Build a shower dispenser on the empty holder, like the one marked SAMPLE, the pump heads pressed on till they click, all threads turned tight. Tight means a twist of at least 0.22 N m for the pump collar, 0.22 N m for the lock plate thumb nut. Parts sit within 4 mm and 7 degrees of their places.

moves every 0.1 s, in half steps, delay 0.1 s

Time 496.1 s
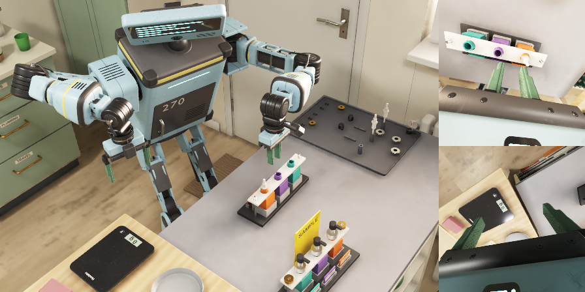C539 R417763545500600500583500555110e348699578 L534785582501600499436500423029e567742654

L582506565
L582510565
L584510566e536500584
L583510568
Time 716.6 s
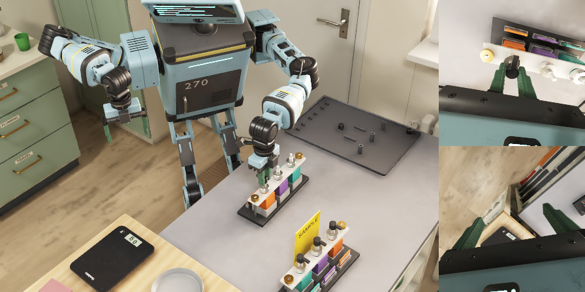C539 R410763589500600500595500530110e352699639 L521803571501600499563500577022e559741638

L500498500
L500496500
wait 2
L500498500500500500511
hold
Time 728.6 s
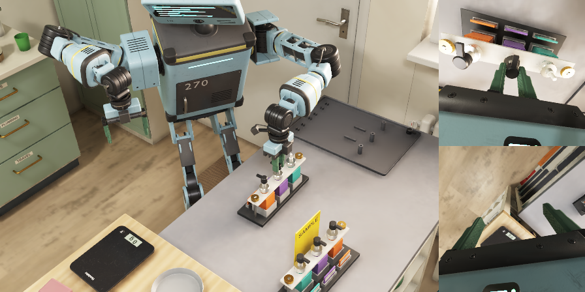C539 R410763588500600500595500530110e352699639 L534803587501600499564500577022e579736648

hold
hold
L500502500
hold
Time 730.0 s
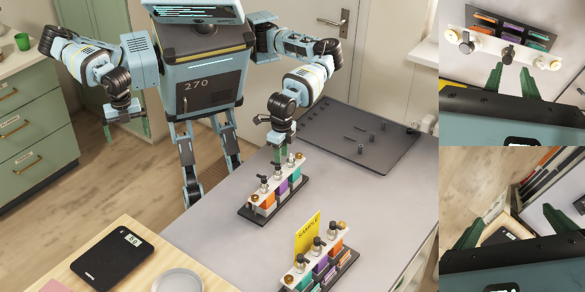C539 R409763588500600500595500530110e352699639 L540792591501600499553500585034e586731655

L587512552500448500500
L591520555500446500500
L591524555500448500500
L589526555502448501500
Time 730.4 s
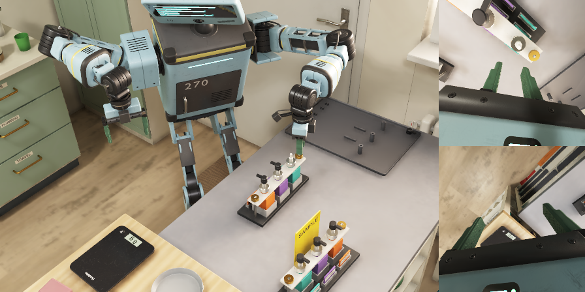C539 R410763588500600500595500530110e352699639 L559795602500600499517501599036e599732671

L589526553502448501500
L589528553500448500500e538512574
L589526555500448500500e532510573
L589524555500448500500e528512574
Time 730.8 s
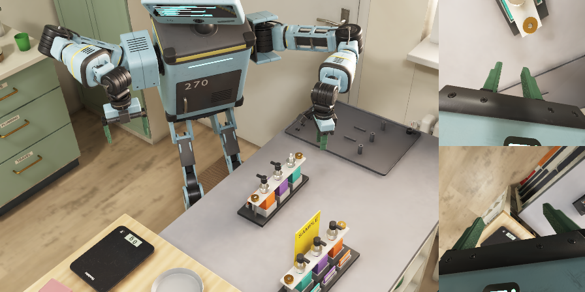C539 R410763588500600500595500530110e352699639 L578801614500600499477501597036e608735687

L591528555500448500500
L591524553500446500500
L591528555502446499500
L589526553501448498500
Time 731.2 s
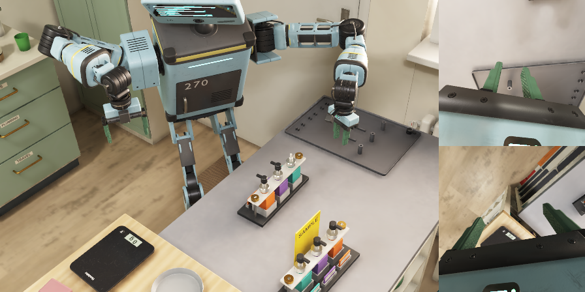C539 R410763588500600500595500530110e352699639 L598807626500600500441500580036e612739702

L589526553500448500500
L589526555500448500500
L589526555500448500500
L589526553500448500500
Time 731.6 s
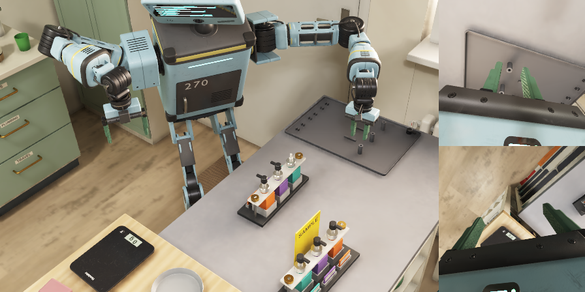C539 R410763588500600500595500530110e352699639 L615812636500600500417500555036e614742712

L589526553500448500500
L589526553501448498500
L589526555501448498500
L589524555500448500500e501500513
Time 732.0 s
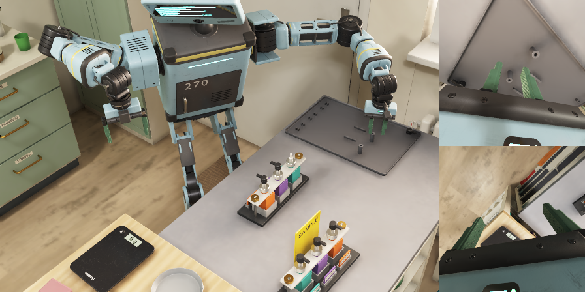C539 R410763588500600500595500530110e352699639 L637818650500600500401500513036e613746721

L589526555500448500500
L590524551501448498500
L589526553501448498500
L582524549501452498500
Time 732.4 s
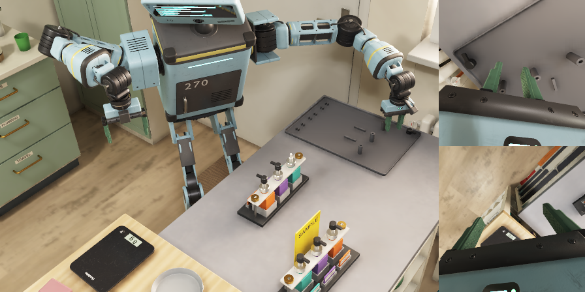C539 R410763588500600500595500530110e352699639 L657824661500600500404500474036e614747720

L571522544500458500500
L554516531500468500500
L537510522501478498500
L525506515501486498500
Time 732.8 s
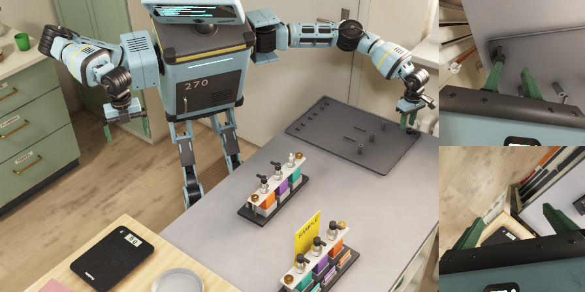C539 R410763588500600500595500530110e352699639 L671828670499600500415500447036e614749714

L516504510501490498500
L509504505500494500500
L507502504
hold
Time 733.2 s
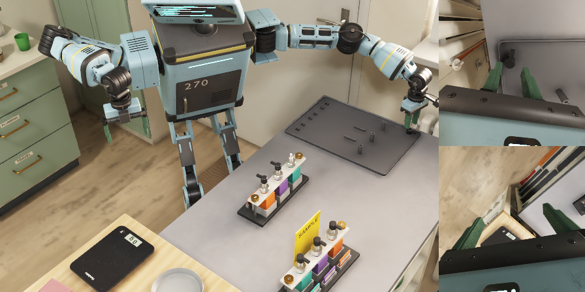C539 R410763588500600500595500530110e352699639 L674829672500600500419500442036e613750712

L500500500
hold
hold
L499508502500498500500
L499516502
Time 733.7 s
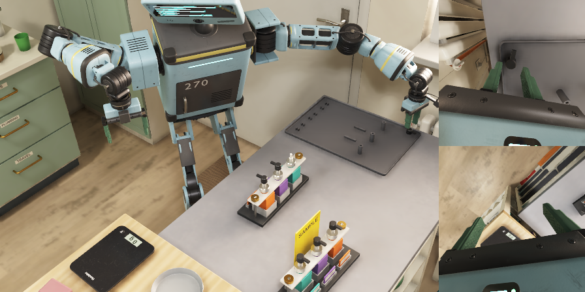C539 R410763588500600500595500530110e352699639 L675829672500600500419500442036e613750712

L499528504500496500500
L499536504
L498532501
L500520500501500498500
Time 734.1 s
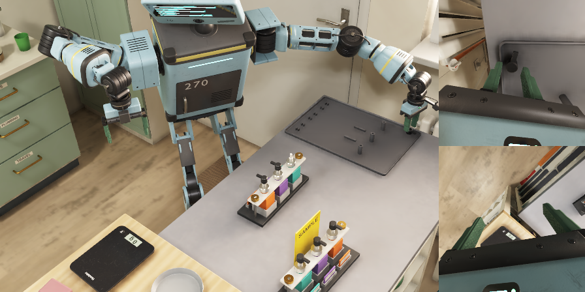C539 R410763588500600500595500530110e352699639 L674835673500600500420500440036e613753710

L500510500
hold
L500500500500500500464
hold
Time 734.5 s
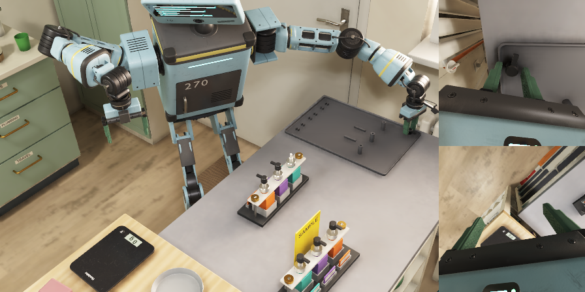C539 R410763588500600500595500530110e352699639 L674837673501600501420501440037e613754710

L500502500
hold
hold
hold
L498490499
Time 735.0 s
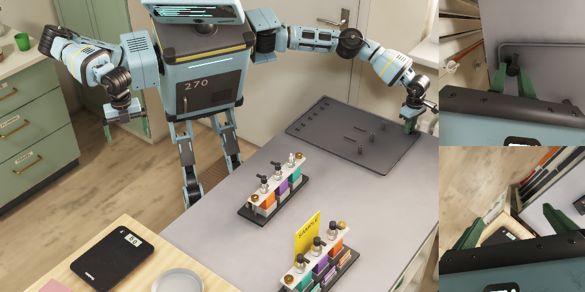C539 R410763588500600500595500530110e352699639 L674837673501600501420501440022e613754710

L497476497500502500500
L482464491500512500500
L460460479499526502500
L438458467499540502500
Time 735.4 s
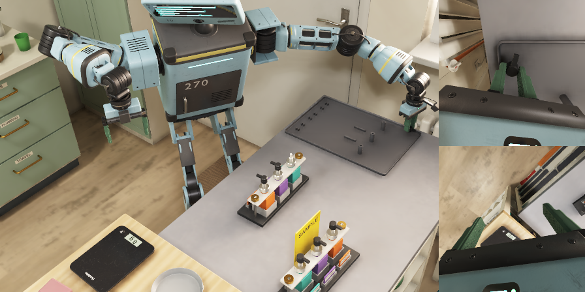C539 R410763588500600500595500530110e352699639 L671832671501600501416501445022e614749716

L423460457500550500500
L413466452500556500500
L410470451499558502500
L408472451501560502500e499490510
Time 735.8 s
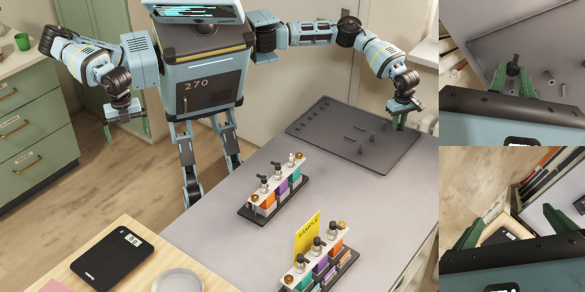C539 R410763588500600500595500530110e352699639 L654823662501600500402501481022e613747724

L408472449501560502500e501488498
L408470449499560502500e503488490
L408472451499560502500
L408472451500560500500
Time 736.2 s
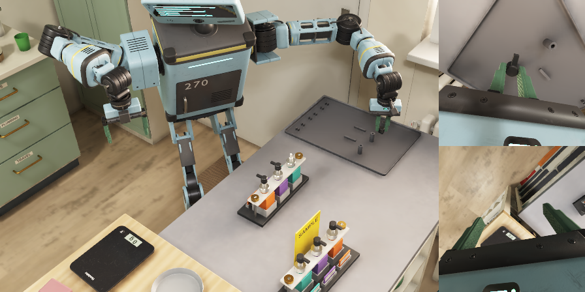C539 R410763588500600500595500530110e352699639 L634817651501600500404501526022e613744723

L408472449500560500500
L408472449501558502500
L408472449501558502500
L408472451500560500500
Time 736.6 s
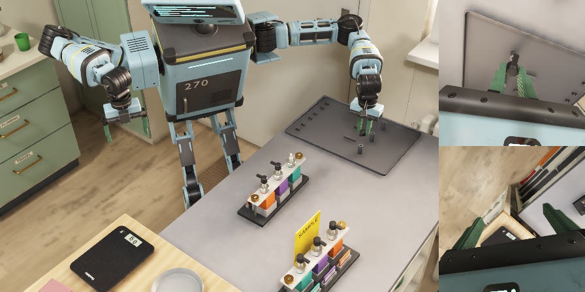C539 R410763588500600500595500530110e352699639 L616812641501600500421501562022e614743717

L410472451500560500500e496478445
L410470451499560502500e493474440
L408470449499560502500
L408474451500558500500
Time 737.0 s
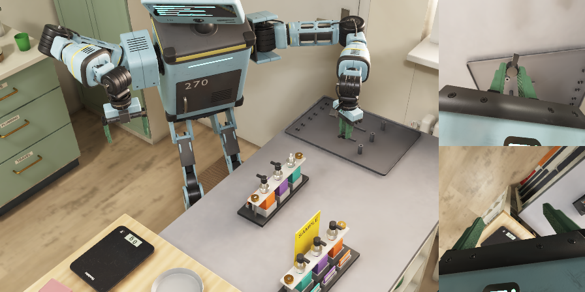C539 R410763588500600500595500530110e352699639 L594804629500600500462500593022e612738701

L408472449500558500500
L408472451500560500500
L408470451500560500500e471476424
L410472451500560500500e463472422
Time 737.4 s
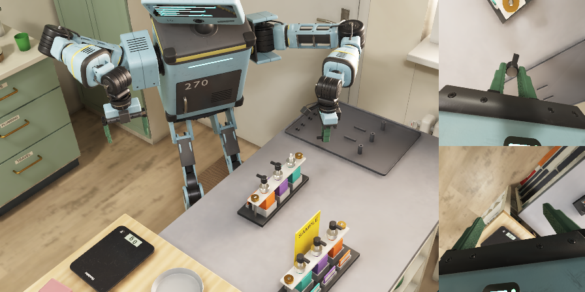C539 R410763588500600500595500530110e352699639 L574798618501600500507500600022e607733684

L410474449500558500500
L413480452499554502500
L424490459499550502500
L442496468500540500500
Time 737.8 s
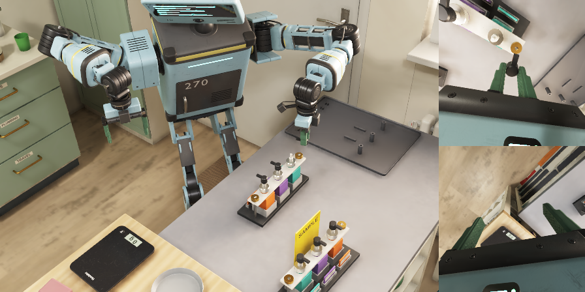C539 R410763588500600500595500530110e352698639 L557794609501600500543500590022e600731672

L460504479500526500500
L476510488499514502500
L489514493498508499500
L497512497
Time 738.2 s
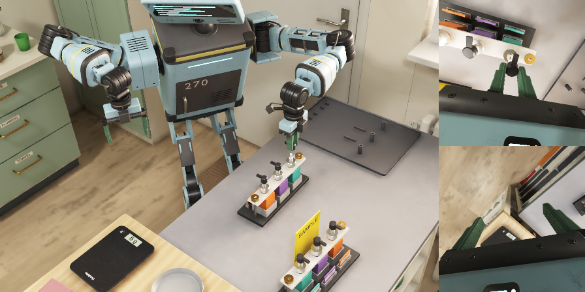C539 R410763588500600500595500530110e352699639 L547794604500600500562500578022e594731664

L500508500500500500500
hold
hold
hold
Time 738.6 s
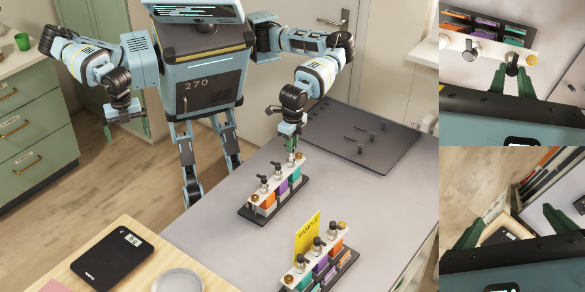C539 R410763588500600500595500530110e352699639 L547796603501600499563500577022e594732663

L500508500
L500516500500498500500
L500520500e499502498
L498518499
L500518500
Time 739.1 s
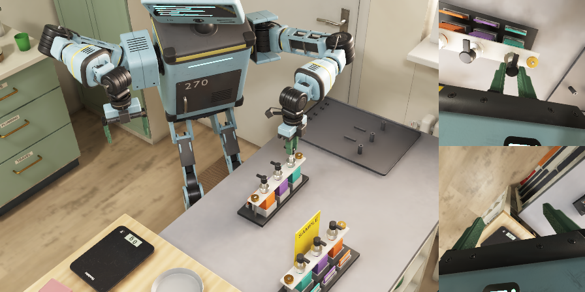C539 R410763588500600500595500530110e352699639 L547799603501600499563500578022e594733663

L501522502
L501524502
L501528502
hold
